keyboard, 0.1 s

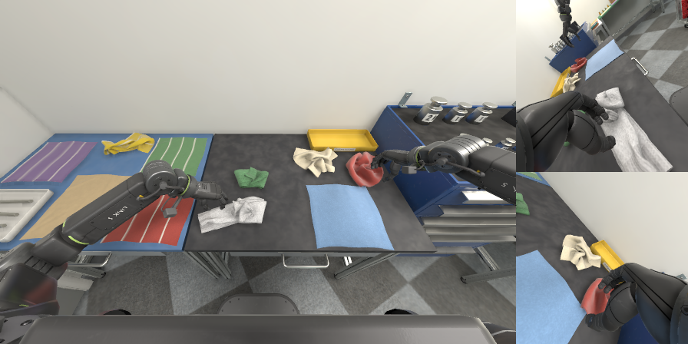R 407 443 367, 0 100 0, -18 0 98, 44, tips 13 11 104, 18 67 105, 3 68 105, -11 68 102, -23 70 92. L -141 504 273, 0 100 0, -96 0 -28, 26, tips 12 -20 104, 20 -59 106, 5 -59 105, -8 -34 55, -18 -33 50. Base. Head 0 50. Camera 1396, 0 77 64, 100 0 0

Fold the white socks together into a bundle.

L> d8 f2 w7 z4 thumb 0 2 0 index 0 -3 0 middle 0 -2 0
